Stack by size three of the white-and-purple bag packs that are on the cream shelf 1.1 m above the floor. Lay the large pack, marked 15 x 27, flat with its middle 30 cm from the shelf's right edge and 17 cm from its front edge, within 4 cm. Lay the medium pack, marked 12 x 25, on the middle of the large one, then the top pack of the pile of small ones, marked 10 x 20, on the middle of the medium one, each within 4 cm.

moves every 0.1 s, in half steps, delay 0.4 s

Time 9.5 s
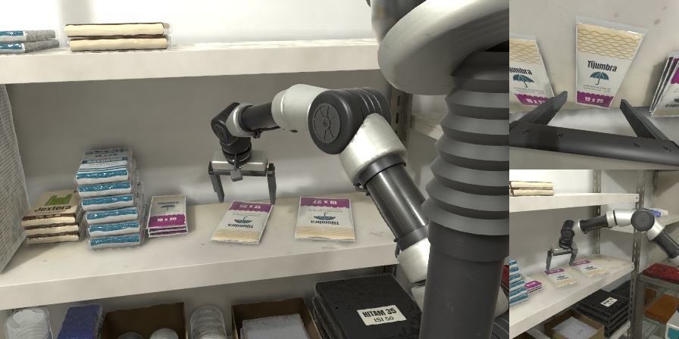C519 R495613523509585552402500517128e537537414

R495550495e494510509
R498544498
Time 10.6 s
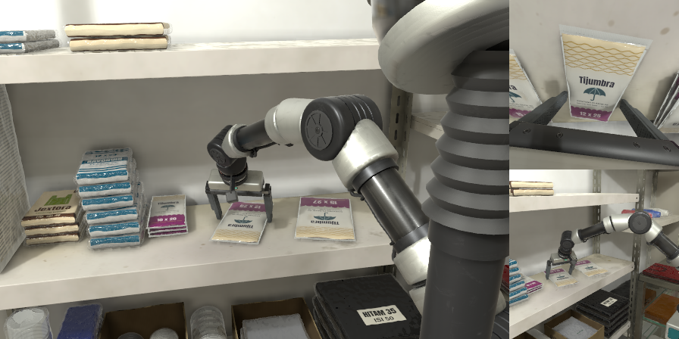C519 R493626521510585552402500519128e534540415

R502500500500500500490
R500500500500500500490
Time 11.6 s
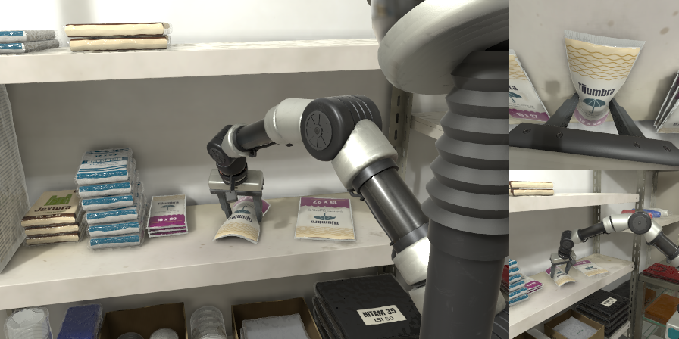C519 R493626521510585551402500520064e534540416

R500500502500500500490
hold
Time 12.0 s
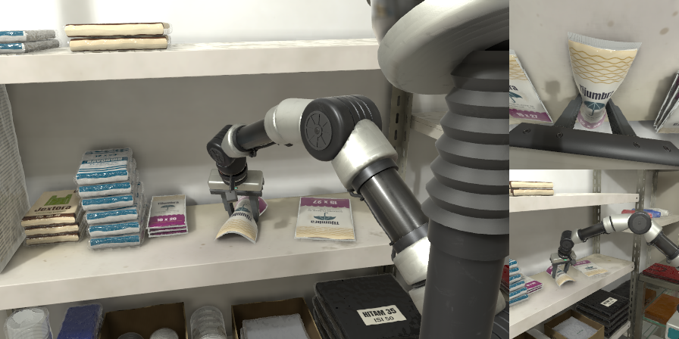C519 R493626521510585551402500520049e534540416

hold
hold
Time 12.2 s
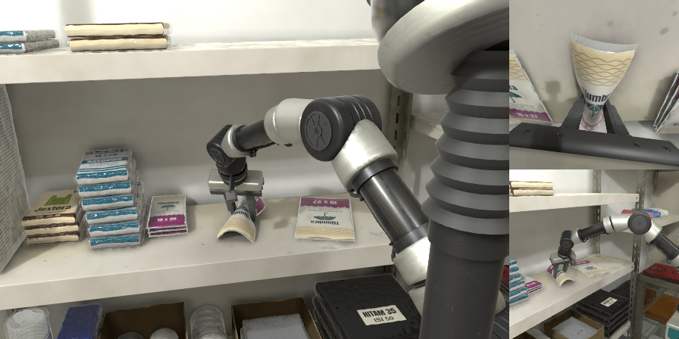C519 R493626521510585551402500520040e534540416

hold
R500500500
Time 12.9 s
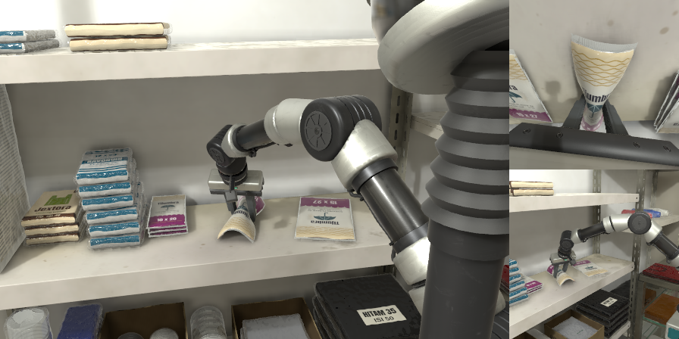C519 R493626521510585551402500520038e534540416

R500438500
R500462500
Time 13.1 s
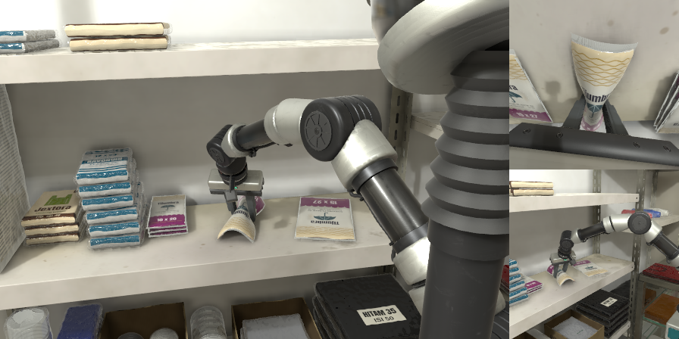C519 R493625521510585551402500520038e534540416

hold
hold
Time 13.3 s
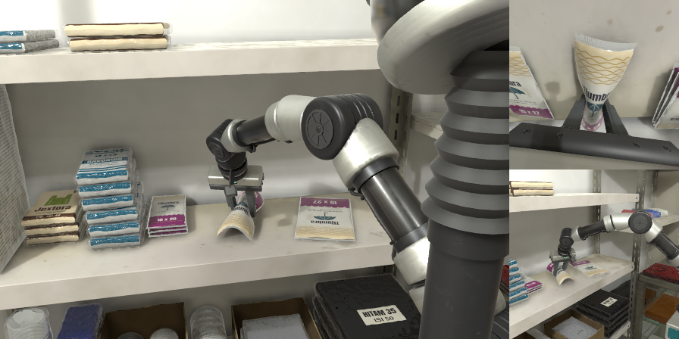C519 R493621521510585551402500520037e535539415

hold
hold
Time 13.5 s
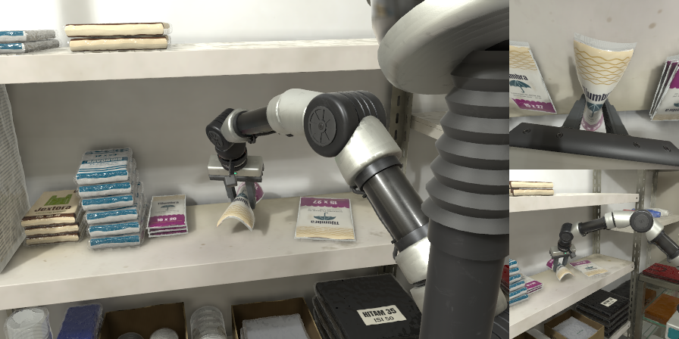C519 R493615521510585551402500520037e535538414

hold
hold
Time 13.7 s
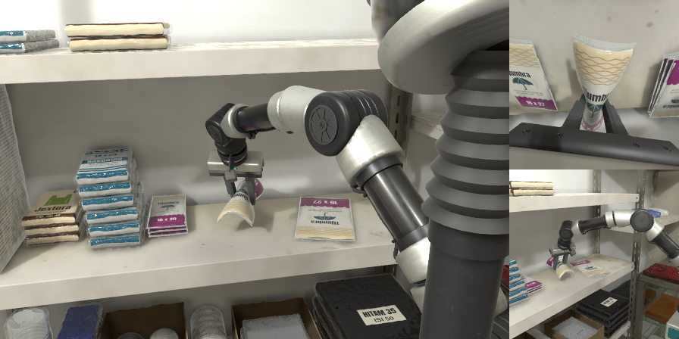C519 R493613521510585551402500520037e536538414

hold
hold
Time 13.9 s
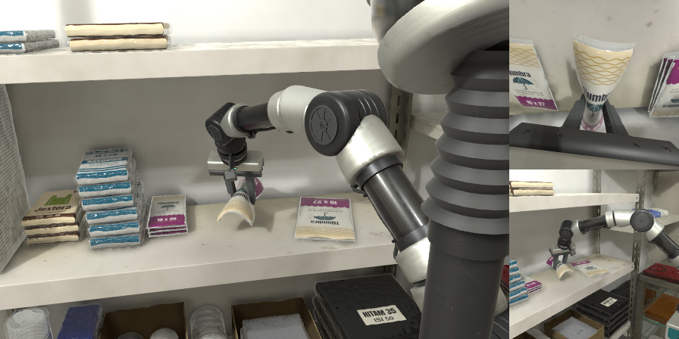C519 R493613521510585551402500520037e536538414

R526498501
R557498501
R595498505500498500500
R620498504
R633498506
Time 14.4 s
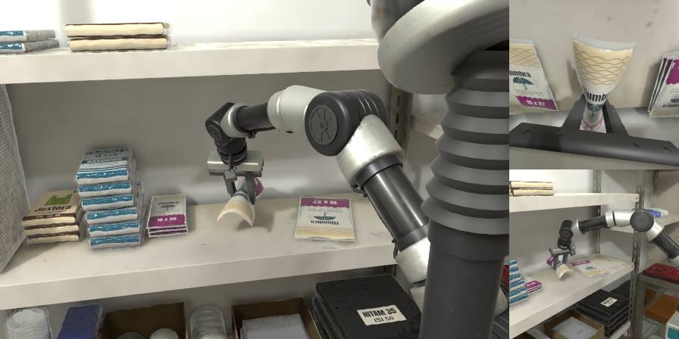C519 R493613521510585551402500520037e536538414

R640498505500498500500
R642498506500496500500
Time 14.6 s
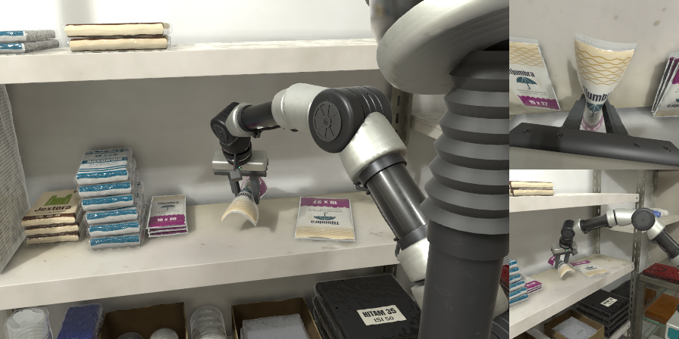C519 R498613522510585551402500520037e537536413

R642500504
R640502503
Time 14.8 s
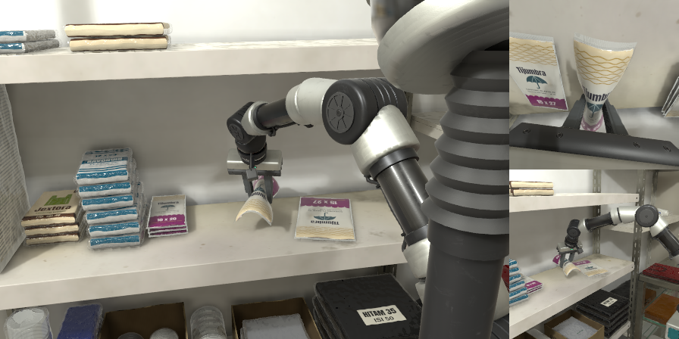C519 R507613522510585551402500519037e542533412

R632508504500498500500
R606520503
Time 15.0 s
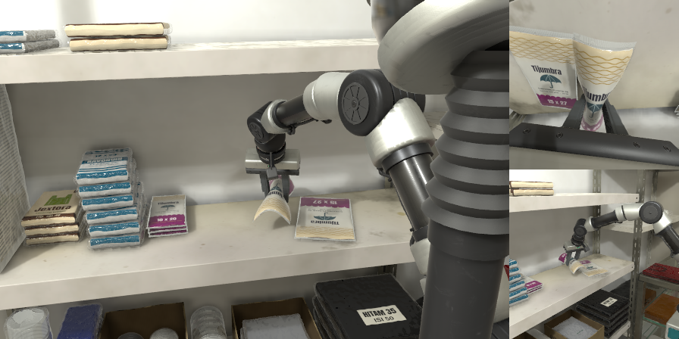C519 R518613523510585551402500518037e547530411

R577534503
R545544501
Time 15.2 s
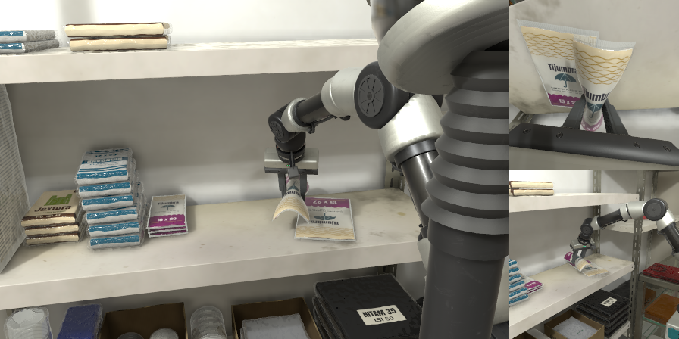C519 R529613523509585552401500517037e553527409

R524546501500500500540
R510534500500500500540
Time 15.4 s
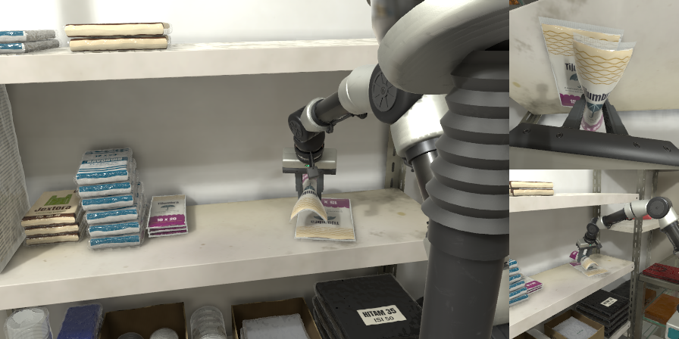C519 R540614524509585552401500516037e558525408

R504518501500500500540
R500508500500500500540
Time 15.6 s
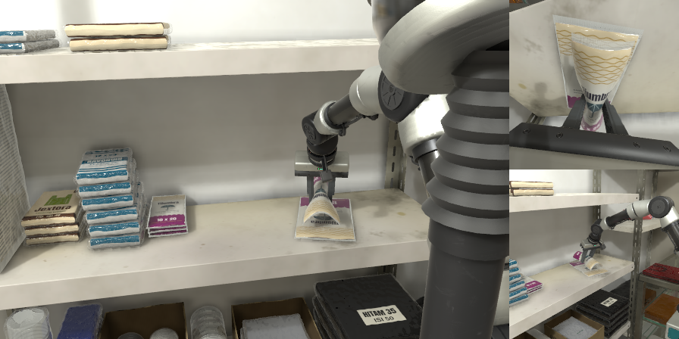C519 R545616524508585552401500516037e561524408

R498502500500500500540
R498502498500500500522
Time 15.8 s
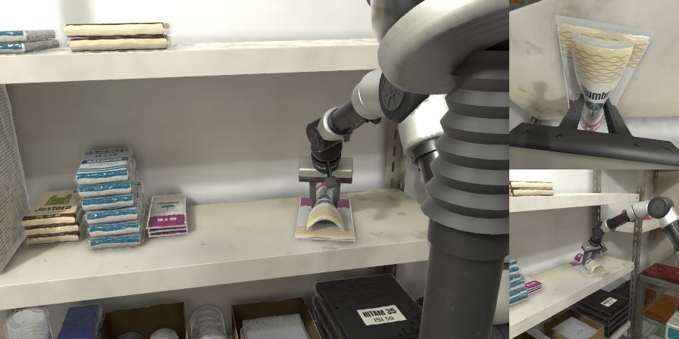C519 R547620524508585552401500516055e561525409

R500500498
hold
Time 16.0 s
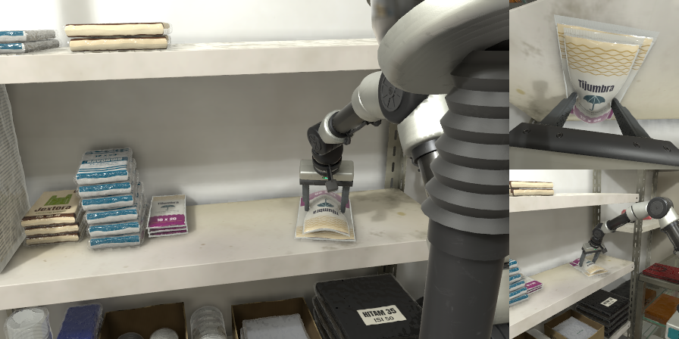C519 R548622524508585552401500516095e561525409

R500500500
hold
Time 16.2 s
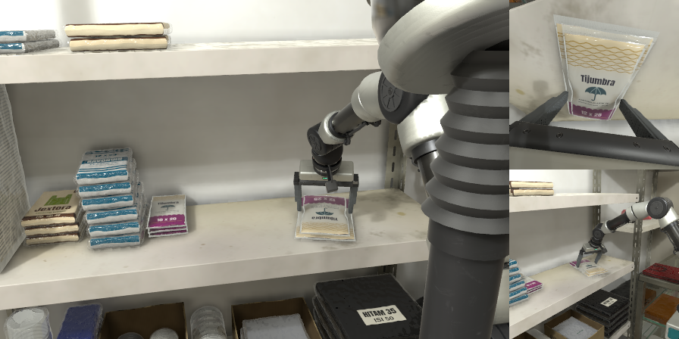C519 R548622524508585552401500516128e561526409

hold
R494470501
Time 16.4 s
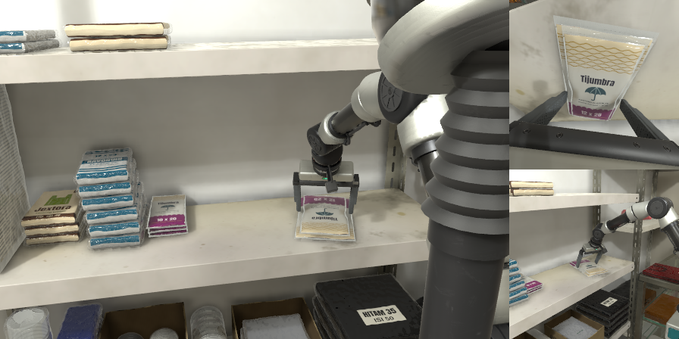C519 R548622524508585552401500516128e561526409

R482444500500500500480
R445432501502494500500
R406442500504490501469
R374464499504486499500e468504498
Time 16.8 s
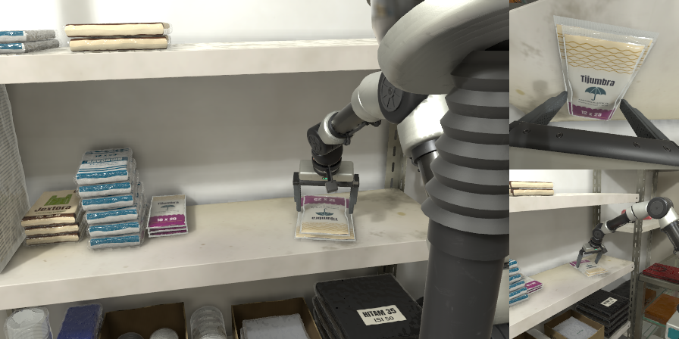C519 R548622524508585552401500516128e561526409

R357478500506484499481
R351488499506484499500
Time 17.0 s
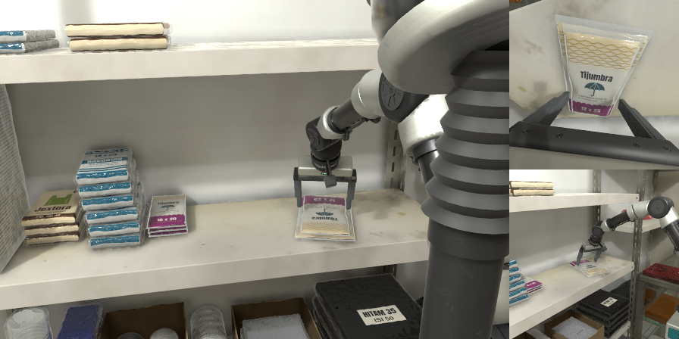C519 R546617524508585552401500516109e561525408

R349490500506482499480
R347492500508482502500
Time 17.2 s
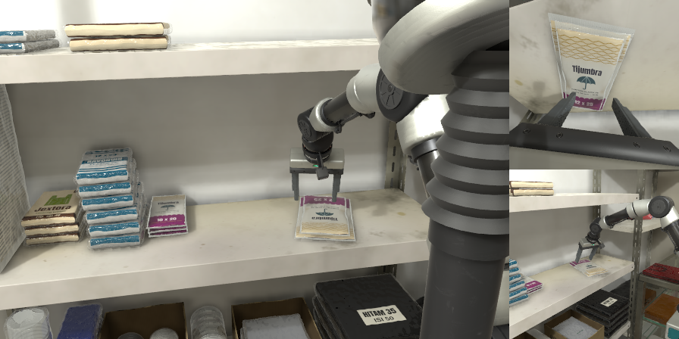C519 R539612524506585553401499513088e560524407

R347492500508482502481
R347492498508484502500
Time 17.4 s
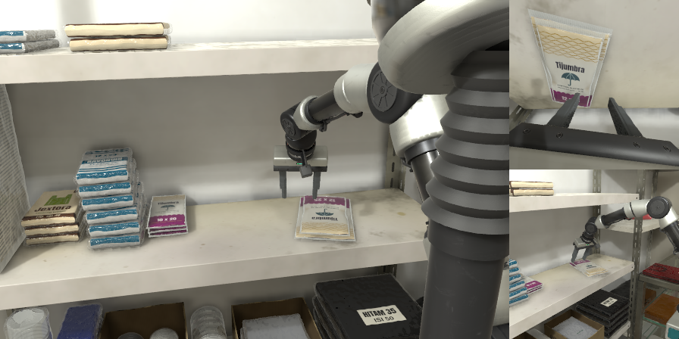C519 R527611524504584554400500509069e557525407

R347492498508484500500
R345494498506484499500
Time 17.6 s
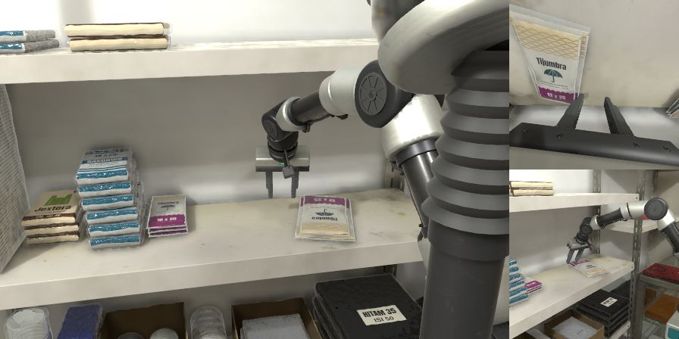C519 R516610524502583556400500504049e553526408

R345492498508482502500
R347492498508482502500
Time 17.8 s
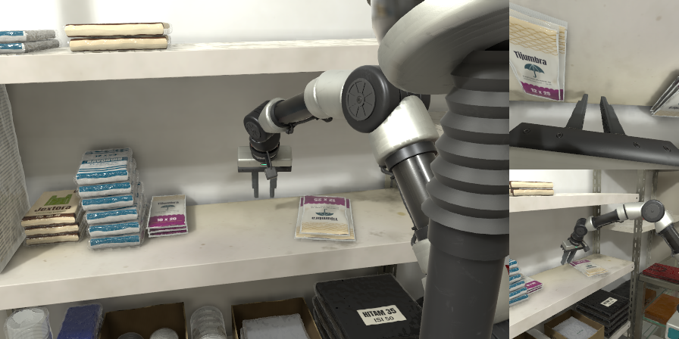C519 R504610524499582557400499499030e549528409

R347492498508482502500
R347492498508484502500
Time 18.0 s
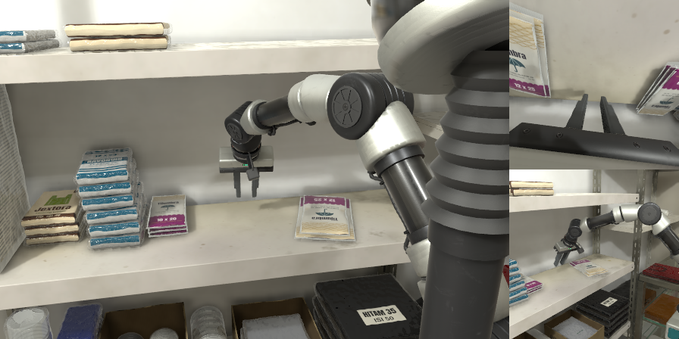C519 R492609523497581559400499495030e543531410

R353494499506484501500
R378494498506486501500
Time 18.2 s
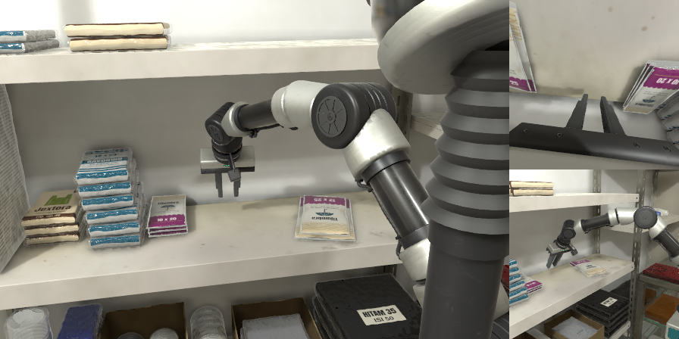C519 R479608523494580560400500491030e538535412

R408496500
R445496501504494501500
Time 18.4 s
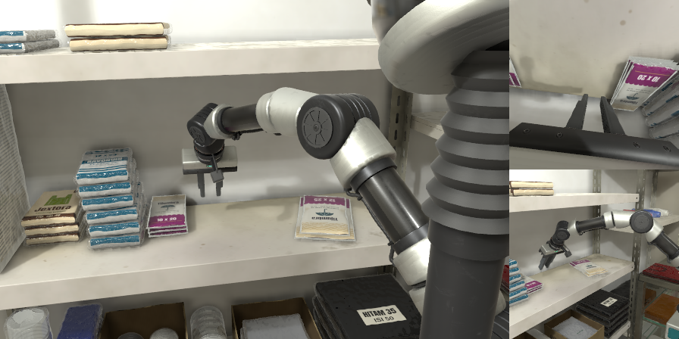C519 R468608523491579561401500486030e533539413

R469498500
hold
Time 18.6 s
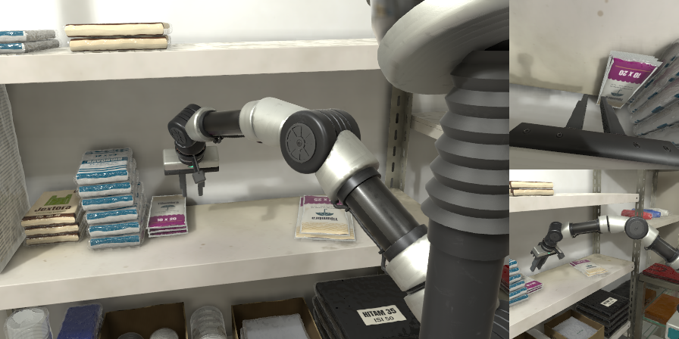C519 R456607523488578562402500482030e526545415

hold
hold
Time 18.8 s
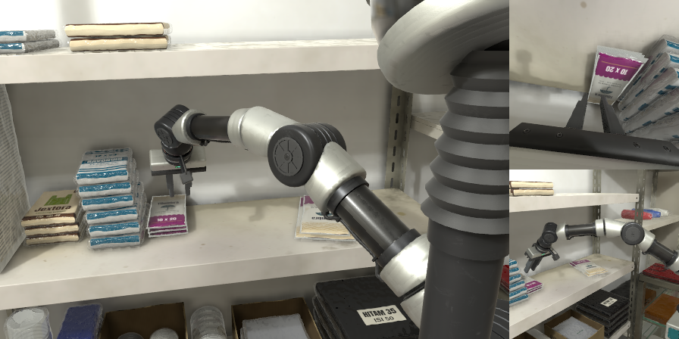C519 R449607523487577562402500479030e521551416

hold
R484510509500498500500
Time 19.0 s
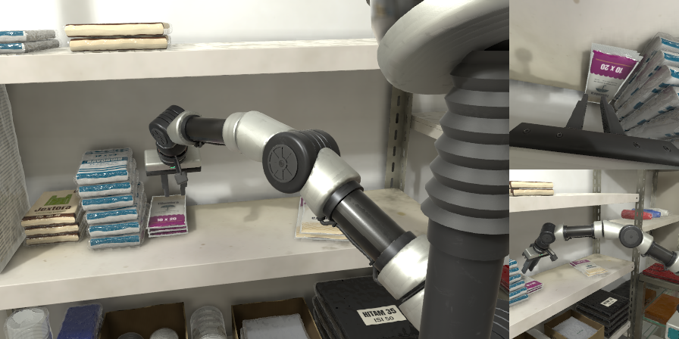C519 R447607523486577563402500479030e519553416

R466522518
R453538523500496500500
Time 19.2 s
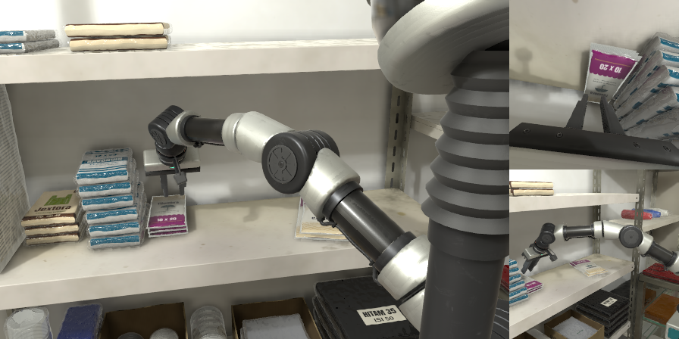C519 R446607523486577563402500478030e519554416

R453546521500496500500
R466546516
R482544509
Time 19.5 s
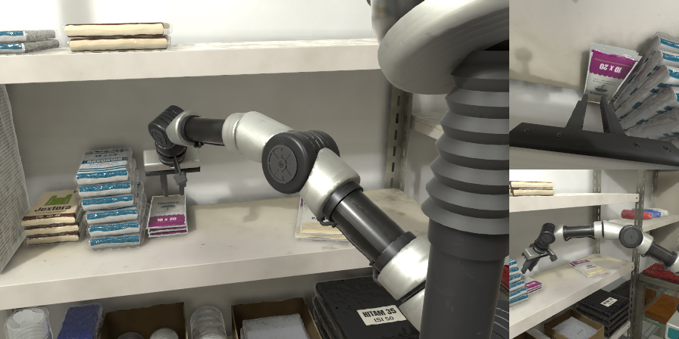C519 R446607523486577563402500478030e519554416

R504536503
R525522499
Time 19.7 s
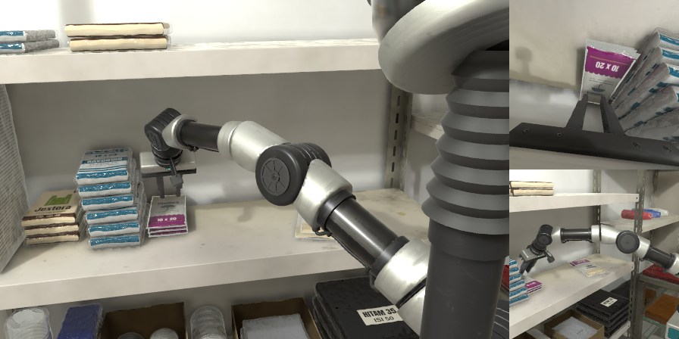C519 R442609525485577562403500477030e515562419

R544514494
R555510491
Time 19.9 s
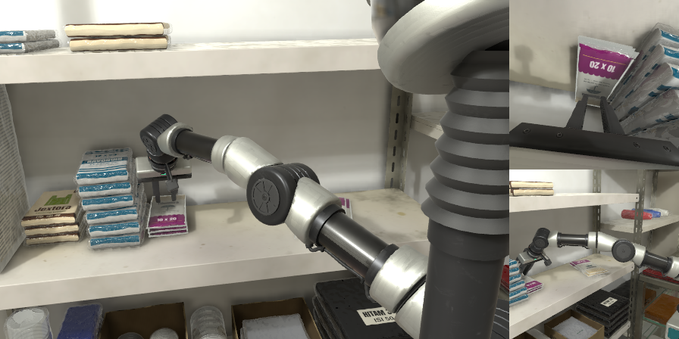C519 R439613526485577562403500476030e512571420

R568508487
R578506487e560412485
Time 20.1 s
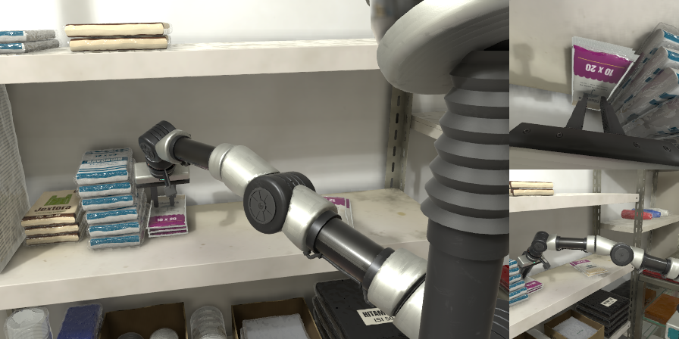C519 R438616526485577562403500476030e512572420

R584504488e562420486
R585506493
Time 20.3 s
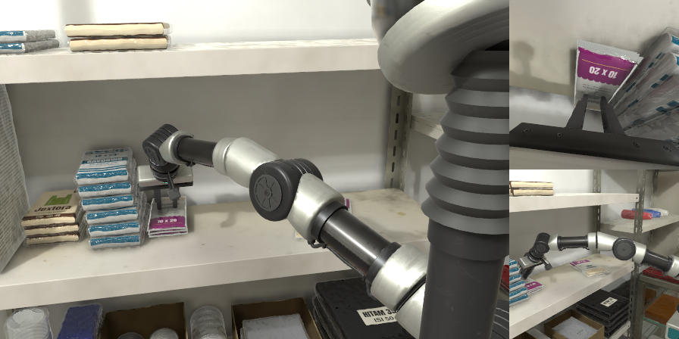C519 R441618526484577562403500476030e515565420

R575516494
R562528496
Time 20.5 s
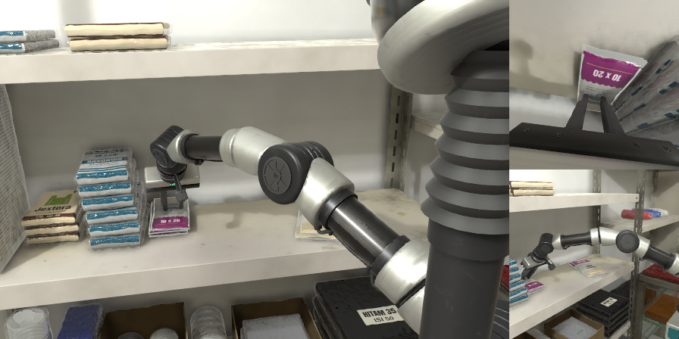C519 R446618525484576563403500476030e519557418

R557532499
R557528501
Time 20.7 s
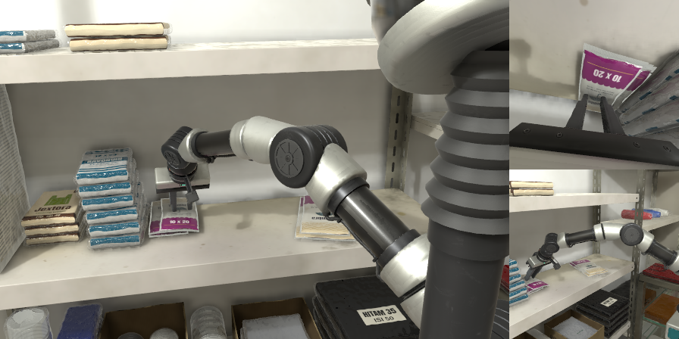C519 R452618525484576563403500476030e523550417

R569518504
R579510504
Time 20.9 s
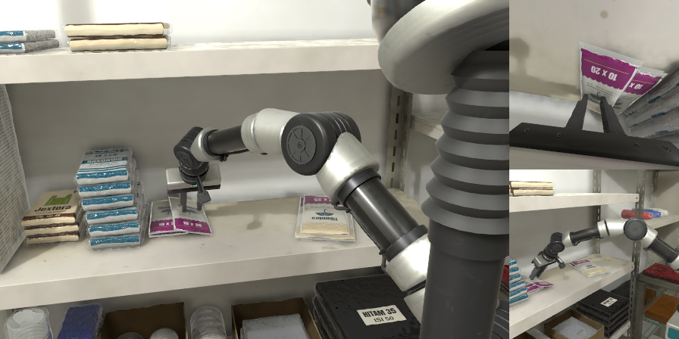C519 R458619524484576563403499476030e528545416

R585504505
R581500504500500498527
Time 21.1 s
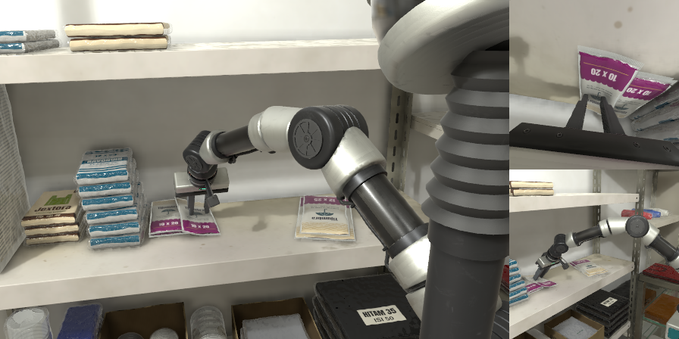C519 R463622524484576563403499476030e530543416

R555478503498502498500
R522454500498504498540
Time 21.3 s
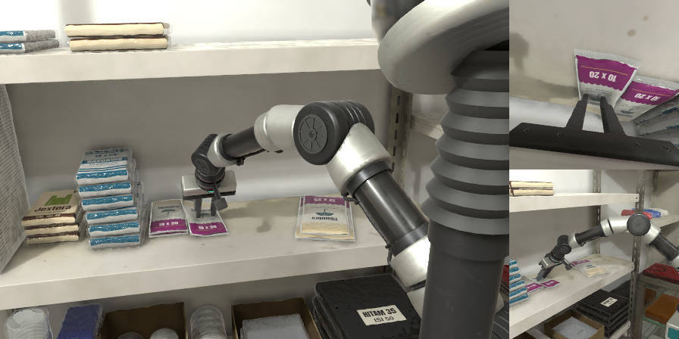C519 R468623524484576563403500476030e532541415

R491442496500510500540
R473446493500516500538
